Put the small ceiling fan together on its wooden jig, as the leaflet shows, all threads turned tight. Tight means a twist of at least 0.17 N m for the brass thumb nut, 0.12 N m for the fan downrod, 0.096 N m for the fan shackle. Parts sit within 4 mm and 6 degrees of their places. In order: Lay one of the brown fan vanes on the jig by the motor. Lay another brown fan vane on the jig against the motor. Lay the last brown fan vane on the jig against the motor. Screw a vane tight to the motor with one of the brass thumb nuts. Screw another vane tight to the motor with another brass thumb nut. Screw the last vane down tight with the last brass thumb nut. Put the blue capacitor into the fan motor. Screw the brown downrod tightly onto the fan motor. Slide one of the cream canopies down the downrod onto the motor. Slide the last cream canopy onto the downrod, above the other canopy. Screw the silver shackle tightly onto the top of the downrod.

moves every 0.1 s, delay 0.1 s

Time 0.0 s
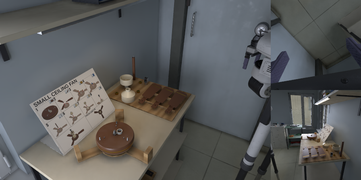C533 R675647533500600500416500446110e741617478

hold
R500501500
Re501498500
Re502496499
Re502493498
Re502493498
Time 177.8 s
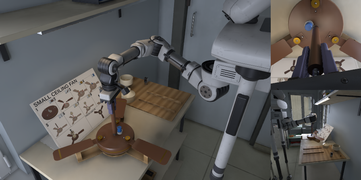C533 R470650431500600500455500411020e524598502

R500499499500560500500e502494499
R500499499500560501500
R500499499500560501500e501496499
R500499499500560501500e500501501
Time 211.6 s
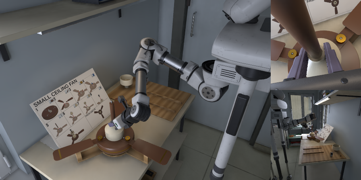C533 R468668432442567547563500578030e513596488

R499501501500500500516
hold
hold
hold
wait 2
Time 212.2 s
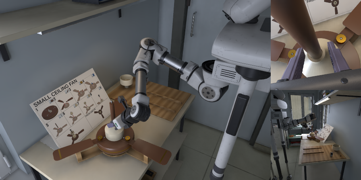C533 R468669432442567547563500578046e513596488

hold
hold
R507492495
R516484489499500499511
R529478487496501496500
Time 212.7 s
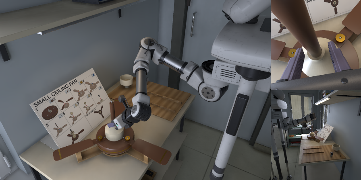C533 R471665430442567546563500578046e513594487

R537480491493502490539
R539493507487504483500
R535507525483505478529
R524512544485504482500
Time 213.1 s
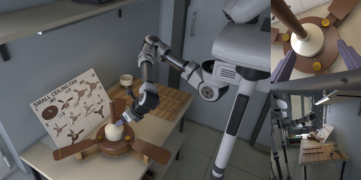C533 R484661430456582538566500575086e517594493

R512509557491503489500e559522560
R502506564497501496500
R496504566500500500500
R493503566502500502500
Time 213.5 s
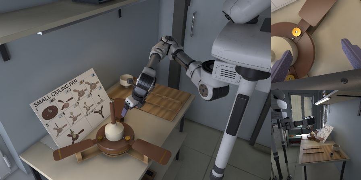C533 R489664453469590529568500573094e541603516

R493503566503500503500
R493503566503500503500
R493503566503499502500
R493503566502499502500
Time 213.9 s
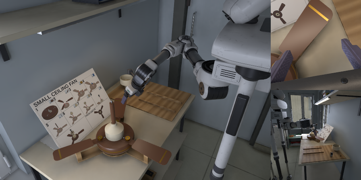C533 R487666481465588532568500574094e567606526

R493503566502500503500
R494503566502500503500
R494502565502500501503
R493502564499500499500
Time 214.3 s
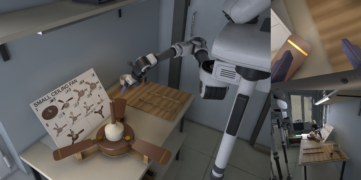C533 R485667509462586534567500574094e586610529

R492502563497501496506
R492503562494502493500
R491502561490503489505
R491501559487503486500
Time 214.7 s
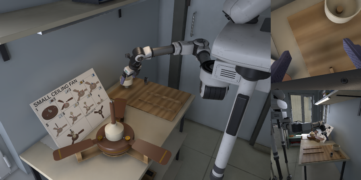C533 R483668536470591528569500573104e591612529

R491500556485504484505
R492502549486504485500
R492503542487503486500
R495508533490503489500
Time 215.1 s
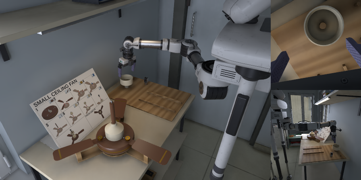C533 R480669558491599508572501569110e574613528

R497515519494502493500
R498517509498501497500
hold
R500503500
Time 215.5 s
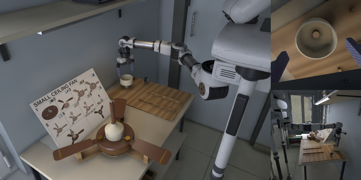C533 R479675566500600500574500568110e560616526

hold
R500500500
R500503500
R500510500
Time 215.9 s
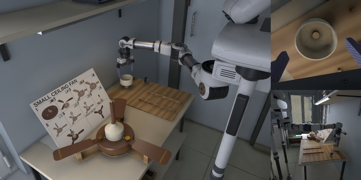C533 R479675566500600500574500567110e560617526

R501518500
R500524500
R500525500
R500520500
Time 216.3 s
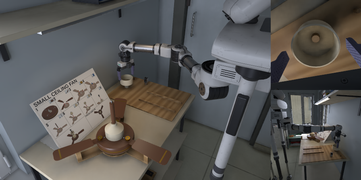C533 R479684566500600500574500567110e560621526

R500512500
R500506500
hold
hold
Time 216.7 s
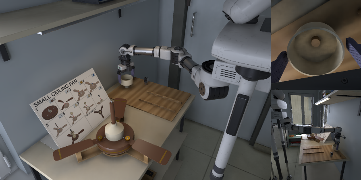C533 R479688566500600500574500568110e560623526

hold
R500499500500500500460
R500499500500500500460
R500500500500500500460
R500500500500500500460
R500500500500500500460
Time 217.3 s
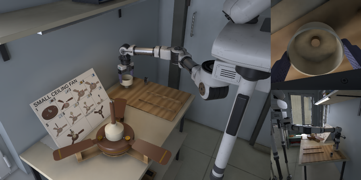C533 R479688566500600500574500568090e560623526

R500500500500500500490
R500500500500500500490
R500500500500500500490
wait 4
R500489500
R501476499
R502461494
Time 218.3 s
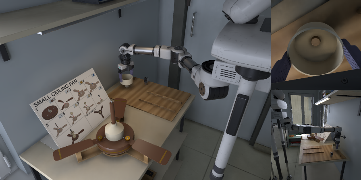C533 R479685566500600500574500568090e560622526

R504454487
R509459470
R515470454
R518478445499501499500
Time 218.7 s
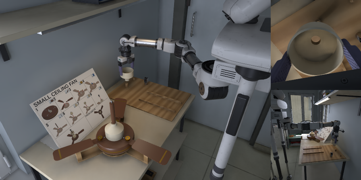C533 R482668557500600501574500568090e565613527

R518480443
R518481442
R518480442e521489500
R518480442
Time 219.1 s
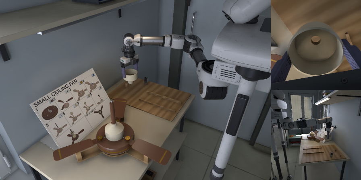C533 R489659533500600501574499567090e577606528

R518481442
R518481442
R516480442
R513478441
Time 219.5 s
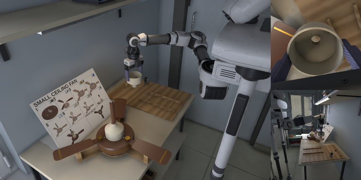C533 R495651509500600501574499567090e583600527

R508477440
R503476440
R497475441
R491473442e464486489
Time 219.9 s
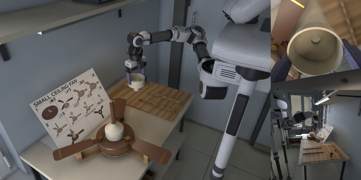C533 R498641484500600501574499567090e579592524

R486472443e454495489
R481472445499501500500e452491484
R476472447e452485477
R473472449e448492474
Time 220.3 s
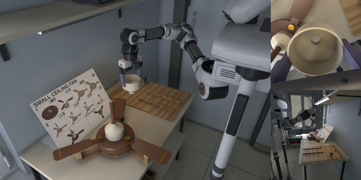C533 R491629462501600500575499566090e562587519

R470472451e449492470
R469472453e455486465
R470474454500500501500e457490463
R474487459e460503469
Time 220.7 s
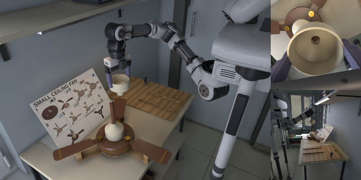C533 R477618442501600500575499566090e540581506

R479502467e469508476
R488514482
R496518494
R500513500
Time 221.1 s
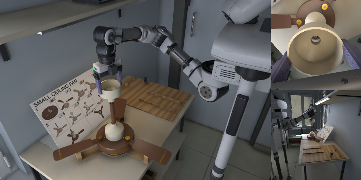C533 R470619430500600500575500566090e527583496

hold
hold
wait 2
R500501501
R499503501
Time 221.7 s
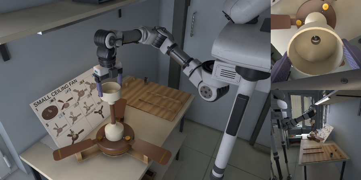C533 R470621431500600500575500566090e527584497

R499505501
R500505500
R500503500
hold
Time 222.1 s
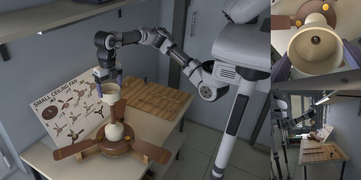C533 R470623431500600500575500566090e527585497

R500500500
hold
R501502500
R500510500
R500520500
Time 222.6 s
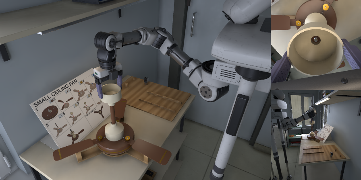C533 R470624431500600500575500566090e527585497

R499529501
R499535501
R500537500
R500537500
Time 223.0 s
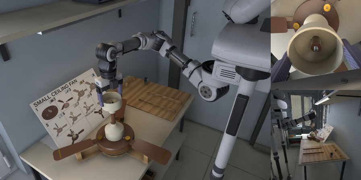C533 R470639431500600500575500566090e526591500

R500532501e496517505
R500525501
R500517500
R500512500
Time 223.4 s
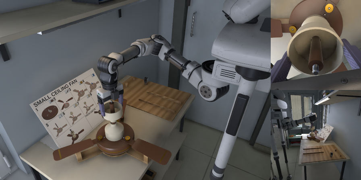C533 R470649431500600500575500566090e525596502

R500507500
hold
hold
R500500500500500500516
hold
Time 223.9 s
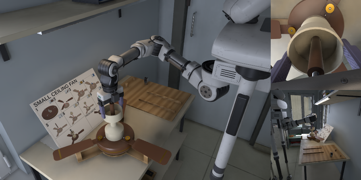C533 R470652431500600500575500566090e524598502

hold
hold
hold
hold
R500489500
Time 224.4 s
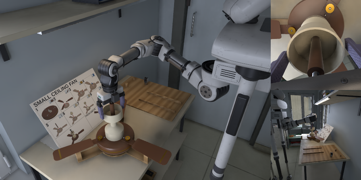C533 R470652431500600500575500566106e524598502

R500475500
R500458500
R501449503500499500495
R502455517500494500500
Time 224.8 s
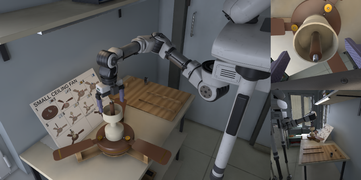C533 R470639431500600500575500566106e525593501

R502471535500489500487
R503494552500484500500e523514527
R504512560500481500484
R504520563500480499500
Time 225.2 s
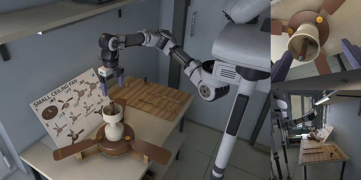C533 R472631451500600500559501581084e536594510

R504520563501480500492e535511527
R504520563501479500500e536507523
R505519563501479500493e535511521
R506520563500479500500e535507517
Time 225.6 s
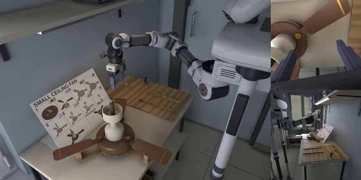C533 R474639474500600500536500593070e547598518

R508520563500479500493e534506515
R510520562501479500500
R512521561501479500495
R515522561500478500500
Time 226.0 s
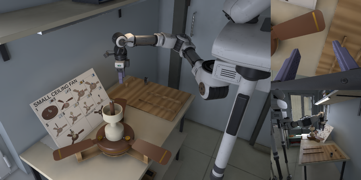C533 R478647500500600500506500600057e562603524

R518521560500478500495
R521521559501478500500
R522521558501478500497
R524521557500478500500
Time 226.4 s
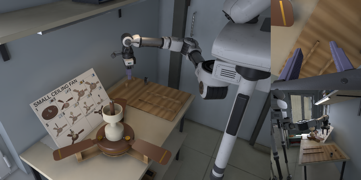C533 R487656524500600500475500597049e574611528

R527521556500478500496
R529522555501478500500
R530521554501478500500
R530521554500478500500
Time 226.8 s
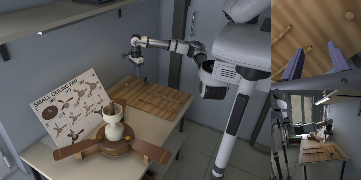C533 R501666550500600500443500582045e588618529

R530522553500478500495
R528523550501479500500
R525524543501481499500
R516524528501486499500
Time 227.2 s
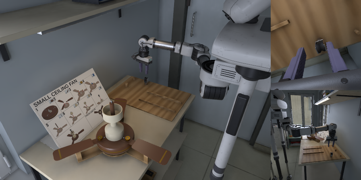C533 R512675569500600500423500564040e592621529

R507522513500491500500
R502514503
R500505501
hold
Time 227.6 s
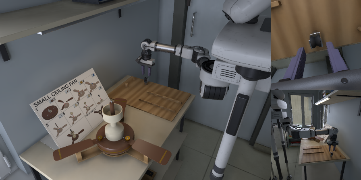C533 R515682574500600499416500555040e593625529

hold
R500508499500499500500
R500517499e502512499
R500525500
R500528500
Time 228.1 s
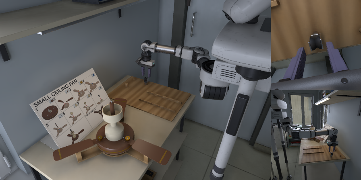C533 R515686574500600500416500554040e593627529

R500524500
R500517500
R500509501
hold
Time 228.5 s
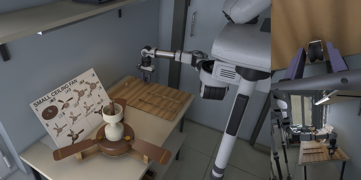C533 R515695574500600499416500554040e593632529

hold
hold
R500500499501499500460
hold
R500500500500500500500
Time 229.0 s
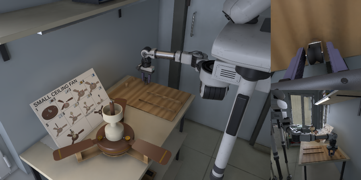C533 R515696574500600500416500554040e593633529

hold
hold
hold
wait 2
R500488500
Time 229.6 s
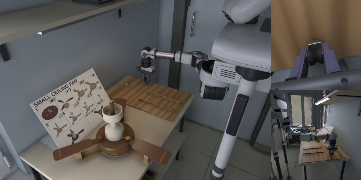C533 R515696574500600500416500554026e593633529

R500475497
R501463486500497500500
R503459471500493500500
R505463455500488500500
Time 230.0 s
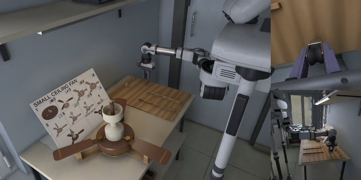C533 R515685570500600500414500551026e595628529

R506471444499486499500
R506475439499485499500e519494497
R506477438499485500500
R506476438499485500500
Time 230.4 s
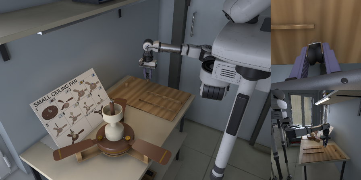C533 R517673547500600501406500533026e603623527

R507476438499484500500
R506476438499484499500
R505475438499484500500e501472497
R502474437499484500500e495466497
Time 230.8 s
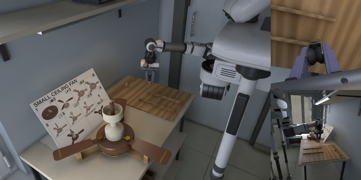C533 R519663521500600501401500511026e608619526

R499473437499484500500
R494473438499483500500
R489472440499483500500
R485471441499483500500
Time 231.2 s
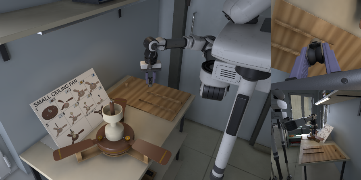C533 R516650493500600500401500484026e599605526

R480471442499482500500
R476471443500482500500
R471470445500482500500
R468470448499482500500
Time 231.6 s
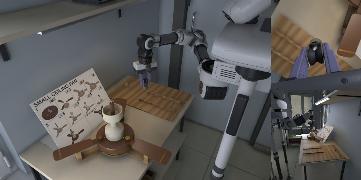C533 R508639472500600501407500462026e582598526

R465470451499482500500
R462470454499482500500e438486474
R460471455500482500500e440489470
R460472456500483501500
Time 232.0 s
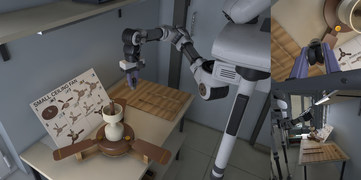C533 R492627453501600500420500439026e555589518

R461472456500483501500
R462473458500483501500
R465479462500485501500
R476496474500488501500
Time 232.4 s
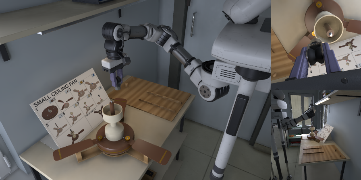C533 R475616436500600500438501422026e533584502

R488510487500492500500
R495512497
R498505500499499500500
hold
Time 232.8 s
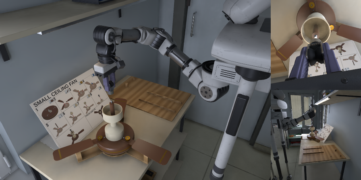C533 R470618430500600500446501416026e525585496

hold
R500509501
R500519502
R500525502
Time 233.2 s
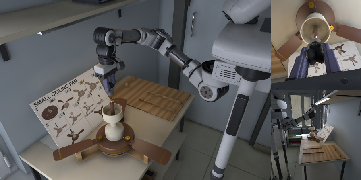C533 R470622431500600500446500416026e525588497

R499523501
R500519500
R500513501
R500507500
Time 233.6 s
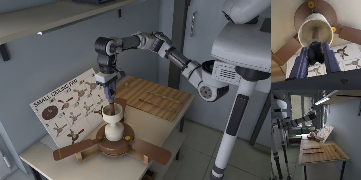C533 R470629431500600500446500416026e524591499

R500502500
R500501500500500500500
hold
R500501500500504500500
R499501500500523500500
